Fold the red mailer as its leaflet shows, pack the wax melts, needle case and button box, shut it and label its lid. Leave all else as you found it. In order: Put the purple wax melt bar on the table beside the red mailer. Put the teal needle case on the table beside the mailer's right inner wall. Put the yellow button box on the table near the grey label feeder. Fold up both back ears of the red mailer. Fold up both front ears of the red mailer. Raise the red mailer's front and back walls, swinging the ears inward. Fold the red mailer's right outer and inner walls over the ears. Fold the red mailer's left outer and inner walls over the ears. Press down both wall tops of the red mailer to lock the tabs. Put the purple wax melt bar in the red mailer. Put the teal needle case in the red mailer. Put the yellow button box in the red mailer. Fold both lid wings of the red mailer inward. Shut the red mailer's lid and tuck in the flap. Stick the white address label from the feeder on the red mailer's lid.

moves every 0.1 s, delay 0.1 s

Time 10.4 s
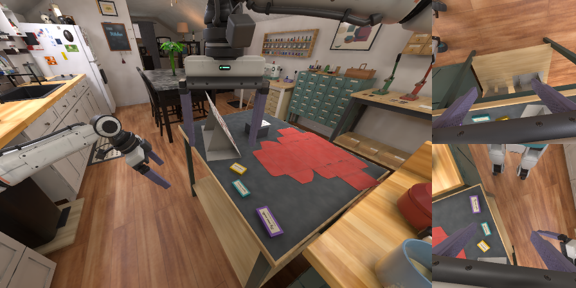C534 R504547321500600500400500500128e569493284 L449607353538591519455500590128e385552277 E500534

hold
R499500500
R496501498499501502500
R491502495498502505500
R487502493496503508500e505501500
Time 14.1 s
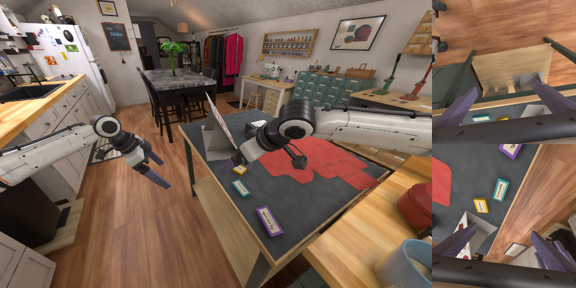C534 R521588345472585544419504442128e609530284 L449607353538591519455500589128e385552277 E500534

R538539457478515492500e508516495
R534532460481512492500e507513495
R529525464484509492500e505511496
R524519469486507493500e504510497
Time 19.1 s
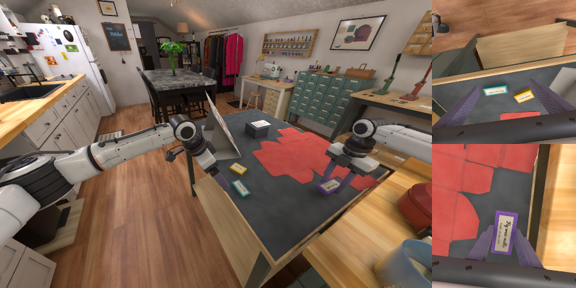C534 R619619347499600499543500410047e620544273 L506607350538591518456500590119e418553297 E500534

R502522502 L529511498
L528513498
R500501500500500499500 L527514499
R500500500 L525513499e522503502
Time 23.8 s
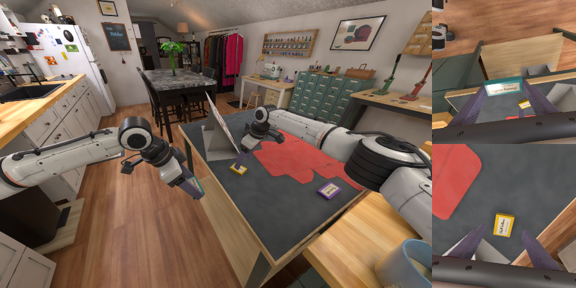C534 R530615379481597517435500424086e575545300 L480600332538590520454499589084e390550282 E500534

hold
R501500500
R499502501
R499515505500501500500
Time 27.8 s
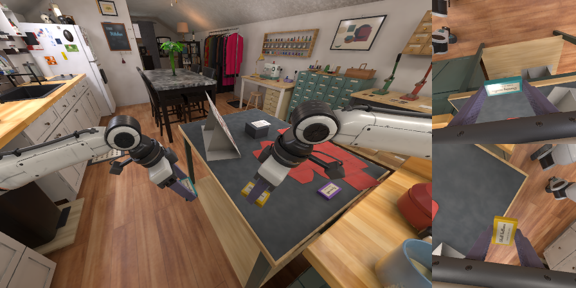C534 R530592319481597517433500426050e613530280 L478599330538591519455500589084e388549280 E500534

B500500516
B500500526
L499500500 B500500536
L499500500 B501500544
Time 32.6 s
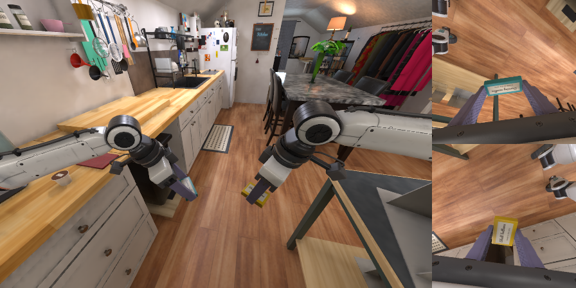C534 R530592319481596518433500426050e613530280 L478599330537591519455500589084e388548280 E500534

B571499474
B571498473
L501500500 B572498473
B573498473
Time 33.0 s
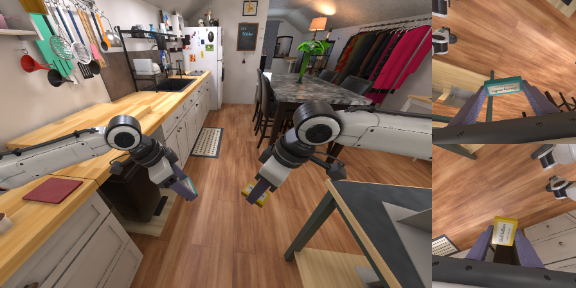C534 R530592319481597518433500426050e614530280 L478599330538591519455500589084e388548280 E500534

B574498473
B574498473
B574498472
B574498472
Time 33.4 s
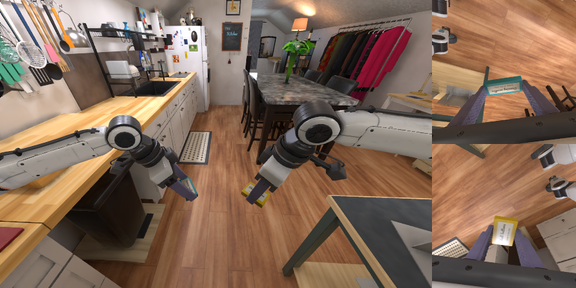C534 R530592319481597518433500426050e613530280 L478599330537591519455500589084e388549280 E500534

B574498473
B573498473
B572499473
B571499473
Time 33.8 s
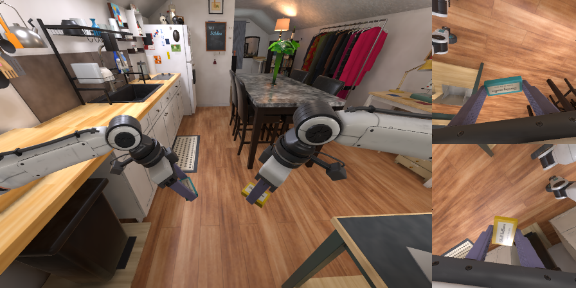C534 R530592319481597518433500426050e613530279 L478599330537591519455500589084e388548280 E500534

B571498474
B570498474
B568498475
B567499475
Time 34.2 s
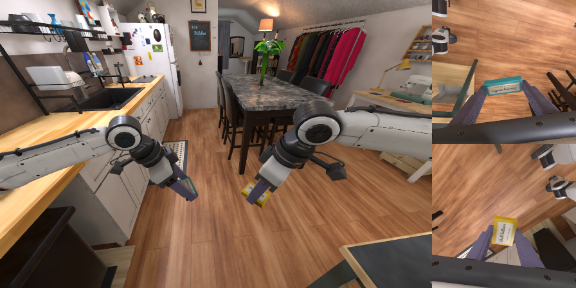C534 R530592319481597518433500426050e613530279 L478599330537591519455500589084e388549280 E500534

B565499476
B563499477
B561498477
B559499478
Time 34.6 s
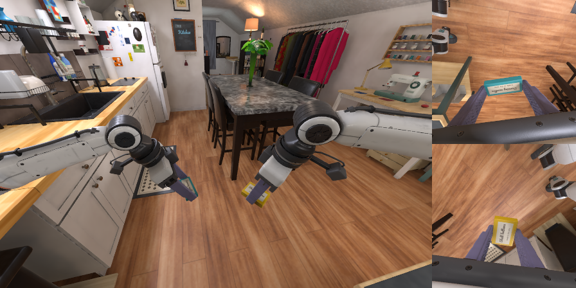C534 R530592319481597518433500426050e613530279 L478599330537591519455500589084e388548280 E500534

B557499479
B554499480
B552499481
B549499482
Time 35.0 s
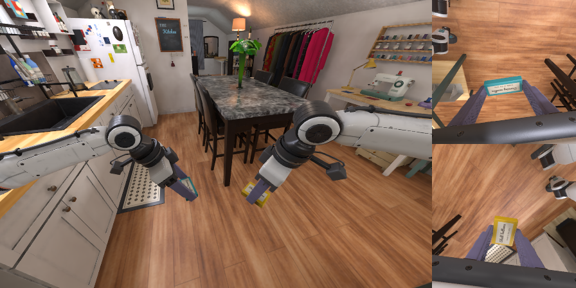C534 R530592319481597518433500426050e613530279 L478599330538591519455500589084e388548280 E500534

R499500500 L499500499 B546499483
B543500484
B540500485
B537499486
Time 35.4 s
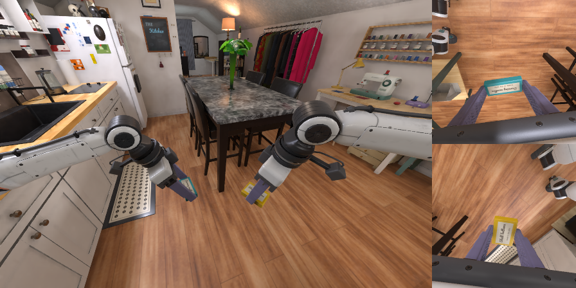C534 R530592319481597518433500426050e613530280 L478599330537591519455500589084e388549280 E500534

B534499487
B531500489
B527500490
B523500491
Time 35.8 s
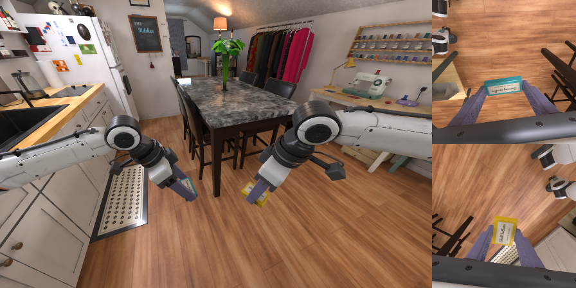C534 R530592319481596518433500426050e613530280 L478599330537591519455500589084e388549280 E500534

L500499500 B520500493
B516500494
B513500495
B509500497
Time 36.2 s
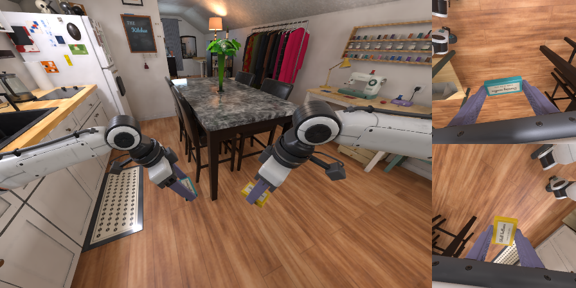C534 R530592319481597518433500426050e613530280 L478599330537591519455500589084e388548280 E500534

B505500498
B503500499
B504500496
B509500491
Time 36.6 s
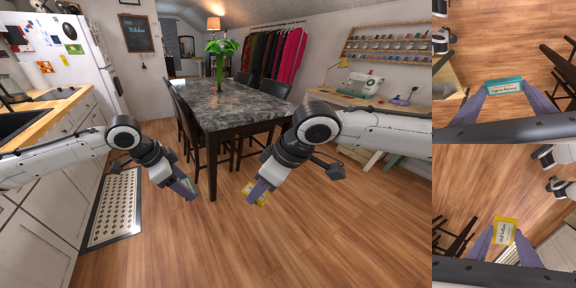C534 R530592319481597518433500426050e613530280 L478599330538591519455500589084e388549280 E500534

B516500485
B523499479
R501500501 L501501501 B530499473
B535499467
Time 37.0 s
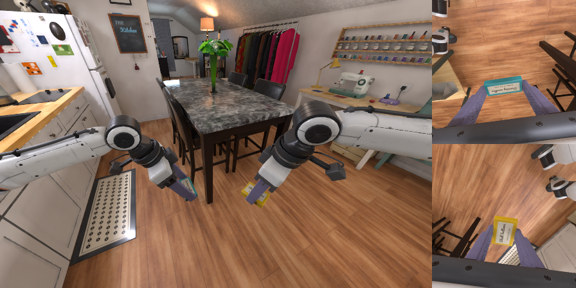C534 R530592319481596518433500426050e613531280 L478599330538591520455500589084e388549280 E500534

B540499462
B545498457
B550498453
R501501501 L501500501 B554498449
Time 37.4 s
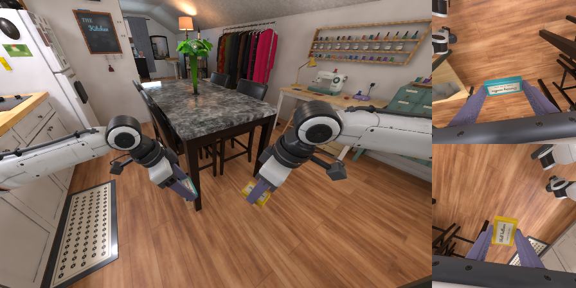C534 R530592319481596518433500426050e614530280 L478599330538591519455500589084e388549281 E500534

B558497445
B562496442
B565496439
B567496437
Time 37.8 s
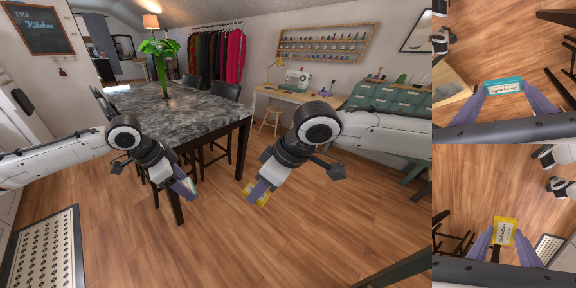C534 R530592319481596518433500426050e614531280 L478599331538591519455500589084e388549281 E500534

B568496435
B569496434
B570496434
L501500500 B571496434
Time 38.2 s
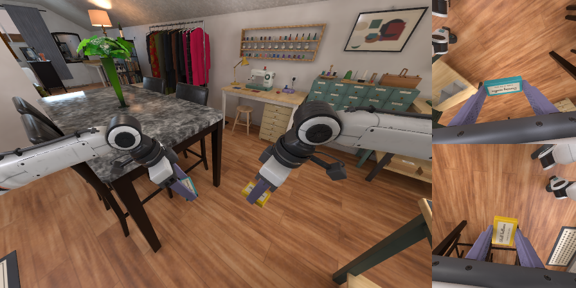C534 R530592319481596518433500426050e614531280 L478599330538591519455500589084e388549280 E500534

B570496434
B569495434
R501500499 B567495436
B565496439
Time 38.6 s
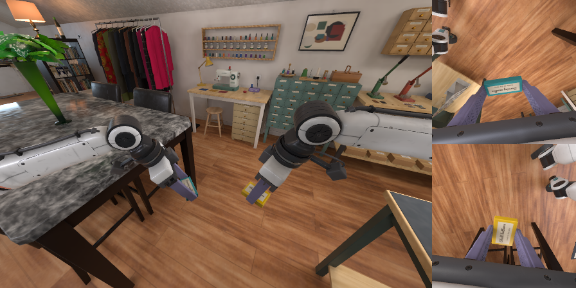C534 R530592319481597518433500426050e614530279 L478599330538591519455500589084e389549280 E500534

B562497441
B559497444
B555498448
B550498452
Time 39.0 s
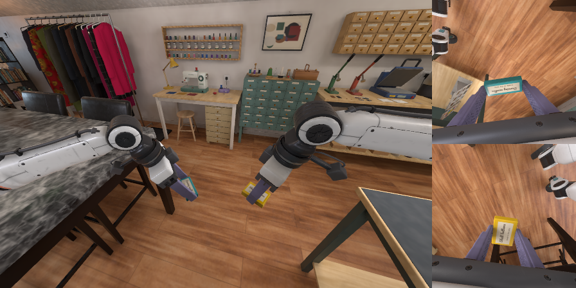C534 R530592319481597518433500426050e614531279 L478599330537591519455500589084e388549280 E500534

B546498457
R500499499500500499500 B541498461
B536499466
L499499499 B530500472
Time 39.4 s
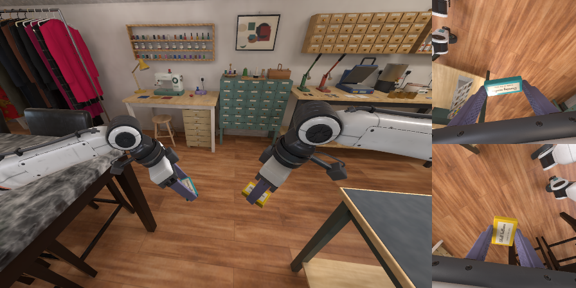C534 R530592319481597518433500426050e613530279 L478599330537591519455500589084e388549280 E500534

R499499500 B524500478
B517500483
B511500489
hold
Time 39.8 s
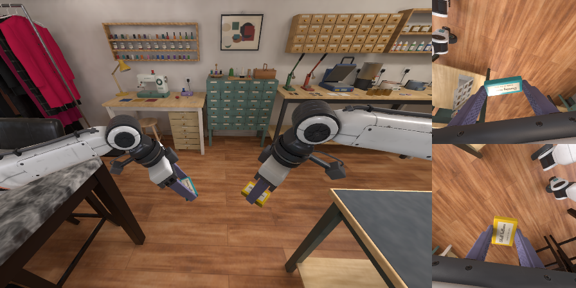C534 R530592319481597517433500426050e613530280 L478599330537591519455500589084e388548280 E500534

hold
hold
L499500500
hold
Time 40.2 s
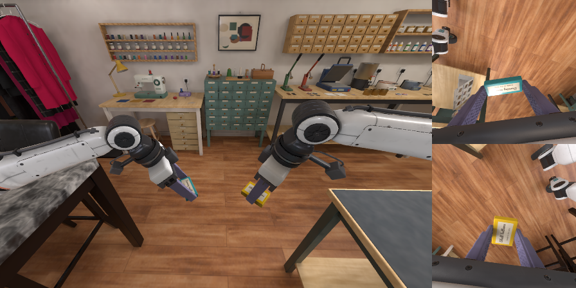C534 R530592319481597518433501426050e613530280 L478599330538591519455500589084e388549280 E500534

hold
hold
hold
B501500499
B504500498
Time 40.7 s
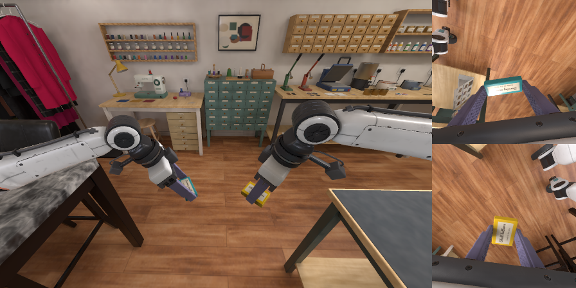C534 R530592319481597518433501426050e613530280 L478599330538591519455500589084e388549280 E500534

B508500497
B512500495
B516500494
B520500492
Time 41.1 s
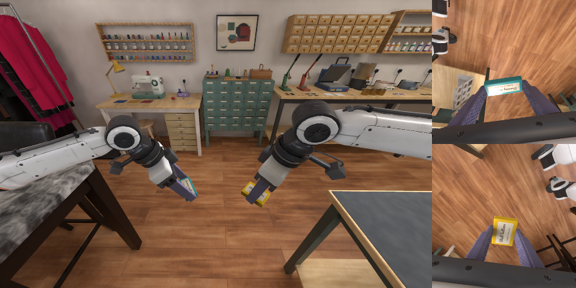C534 R530592319481597518433501426050e613530280 L478599330538591519455500589084e388549279 E500534

B523500491
B526500489
B530499488
B533499487
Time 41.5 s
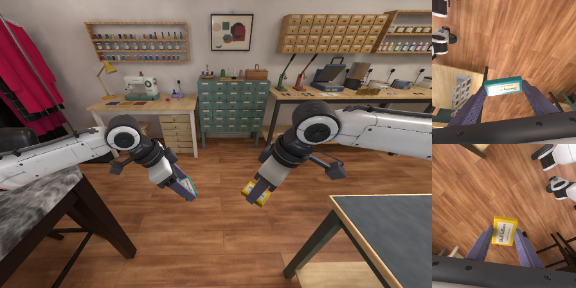C534 R530592319481597518433501426050e613530279 L478599330538591519455500589084e388549278 E500534

B536500485
B539500483
B543499483
B546499482
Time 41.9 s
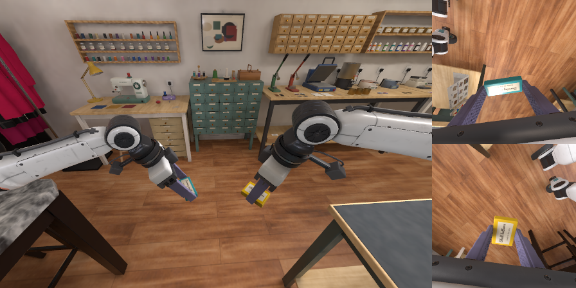C534 R530592319481597518433501426050e613530279 L478599330538591519455500589084e388549277 E500534

B548499480
B551499479
B554499478
B556499477
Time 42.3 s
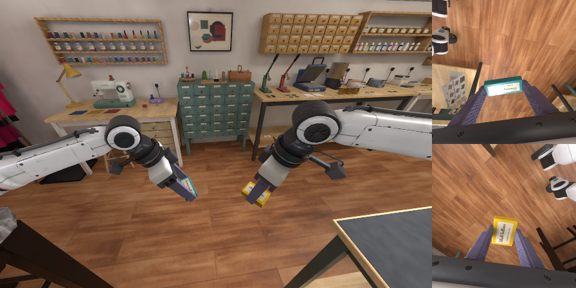C534 R530592319481597518433501426050e612530278 L478599330537591519455500589084e387549276 E500534

B558499476
L501500500 B561498475
R501500500 B563498474
B565499474
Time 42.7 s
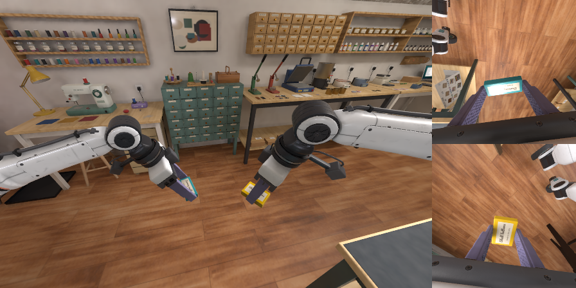C534 R530592319481597518433501426050e612530278 L478599331538591519455500589084e387549276 E500534

B566499473
B568498472
B569498471
B571498471
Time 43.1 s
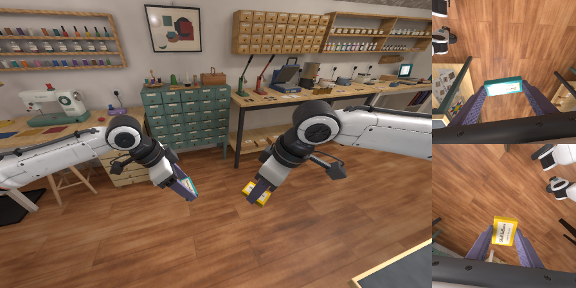C534 R530592319481597518433501426050e612530277 L478599330538591519455500589084e387549275 E500534

B572498471
B572498471
B573498470
B574498470
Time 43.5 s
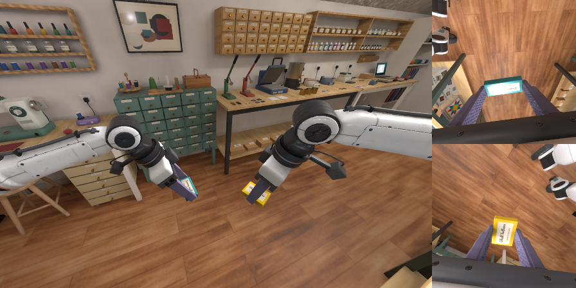C534 R530592319481597518433500426050e612530277 L478599330537591519455500589084e387549275 E500534

B574498470
B574498470
B574498469
B573498469
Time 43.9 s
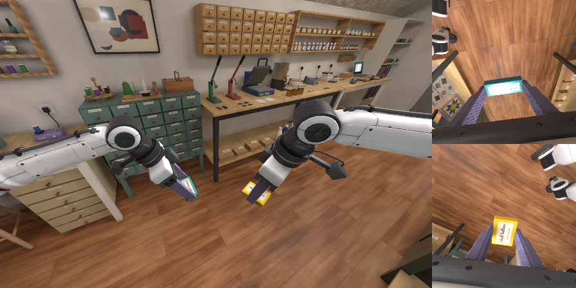C534 R530592319481597518433500426050e612530277 L478599330537591519455500589084e387549275 E500534

B573498470
B573498471
B572498471
B571498471
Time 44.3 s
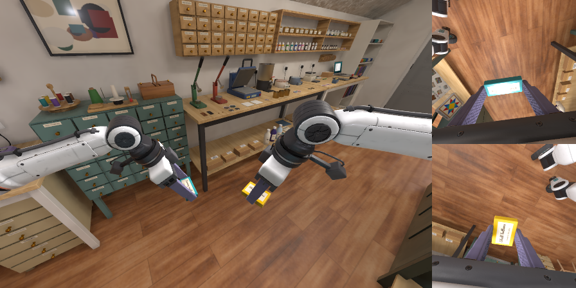C534 R530592319481597518433500426050e612530277 L478599330537591519455500589084e387549275 E500534

B569498471
B568498472
B567498473
B566499473
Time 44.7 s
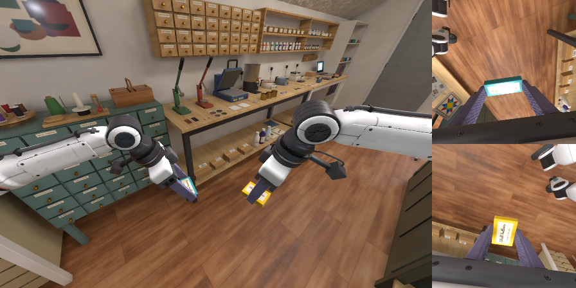C534 R530592319481597518433500426050e612530277 L478599330537591519455500589084e387549275 E500534

B563499474
B561499475
B559498476
B557498477
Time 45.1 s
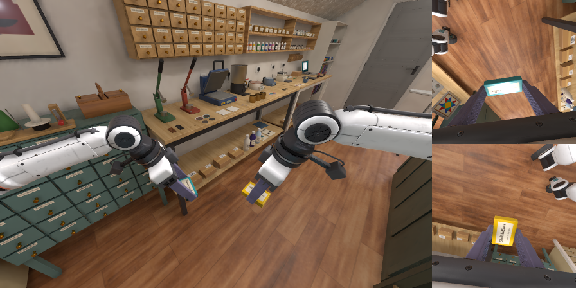C534 R530592319481597518433500426050e612530278 L478599330538591519455500589084e387549276 E500534

R500500500 B555499478
B552499478
B549499479
B546499481
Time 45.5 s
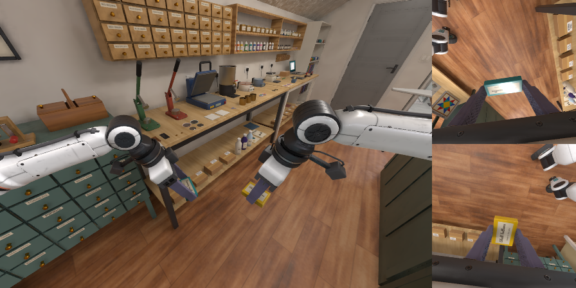C534 R530592319481597517433500426050e613530278 L478599330538591519455500589084e388549277 E500534

B544500483
L499499500 B541500484
R499500500 B537500484
B534499486
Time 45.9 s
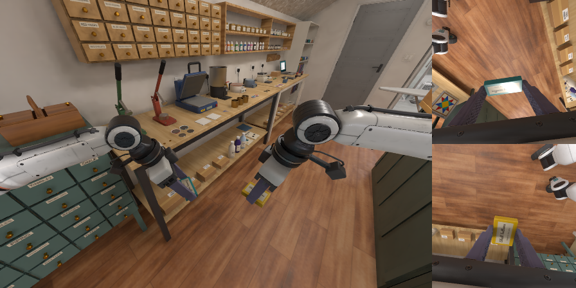C534 R530592319481597517433500426050e613530278 L478599330538591519455500589084e388549277 E500534

L500500499 B531499487
B527500489
B524500490
B520500492
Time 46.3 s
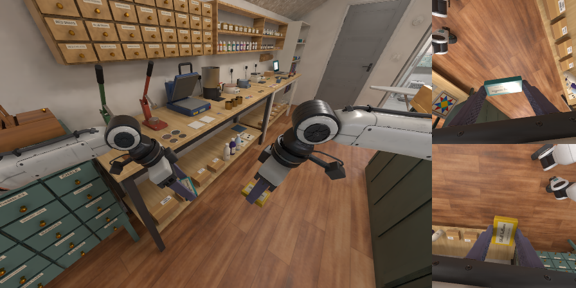C534 R530592319481597517433500426050e613530279 L478599330537591519455500589084e388549278 E500534

B517500493
B513500495
B510500496
B506500498
